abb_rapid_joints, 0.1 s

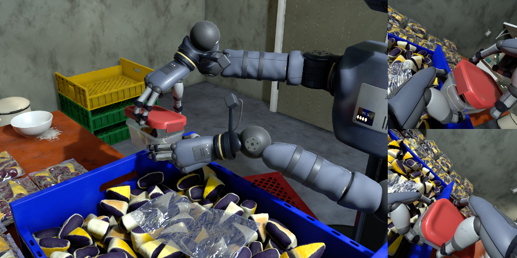R joints 91 54 -62 101 57 -89 37, 608 -312 960, 15 -16 -98, 99 -3 16, 96, tips 15 -11 123, 23 102 125, 7 101 126, -10 42 56, -22 42 51. L joints 65 -6 -61 71 -147 35 -80, 614 -282 894, -1 -95 -31, -100 1 0, 71, tips 15 -3 124, 24 -89 125, 6 -89 125, -10 -43 56, -22 -42 50. Torso joints 480. Camera 1107 398 1352, -58 -68 -44, -75 66 -1
T_ROB_R: MoveAbsJ [90.5,54.3,-62.2,100.7,57.5,-89.2,37.5], vmax, fine, tool0;
T_ROB_R: g_MoveTo 96.0;
T_ROB_R: Set_thumb [14.9,-10.9,123.4];
T_ROB_R: Set_index [23.5,102.2,125.0];
T_ROB_R: Set_middle [6.6,100.6,125.7];
T_ROB_R: Set_ring [-9.8,41.9,55.9];
T_ROB_R: Set_little [-21.9,41.5,50.6];
T_ROB_L: MoveAbsJ [65.4,-6.3,-61.2,71.0,-147.2,35.1,-79.8], vmax, fine, tool0;
T_ROB_L: g_MoveTo 71.2;
T_ROB_L: Set_thumb [15.0,-2.6,124.5];
T_ROB_L: Set_index [24.1,-89.1,125.3];
T_ROB_L: Set_middle [6.3,-88.6,125.3];
T_ROB_L: Set_ring [-10.5,-42.8,56.1];
T_ROB_L: Set_little [-22.1,-41.8,50.5];
Set_torso [479.7];

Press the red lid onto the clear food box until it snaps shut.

T_ROB_R: MoveAbsJ [89.5,54.8,-62.3,101.6,57.0,-88.5,38.1], vmax, fine, tool0;
T_ROB_R: g_MoveTo 82.4;
T_ROB_R: Set_thumb [14.9,-2.3,125.6];
T_ROB_R: Set_index [23.0,97.9,126.2];
T_ROB_R: Set_middle [6.5,96.7,125.2];
T_ROB_R: Set_ring [-9.9,42.1,55.8];
T_ROB_R: Set_little [-21.6,41.5,50.5];
T_ROB_L: g_MoveTo 56.2;
T_ROB_L: Set_thumb [16.5,-17.7,124.5];
T_ROB_L: Set_index [22.7,-78.7,125.2];
T_ROB_L: Set_middle [6.1,-83.9,124.4];
T_ROB_L: Set_ring [-10.2,-42.6,56.0];
T_ROB_L: Set_little [-21.4,-41.0,50.9];
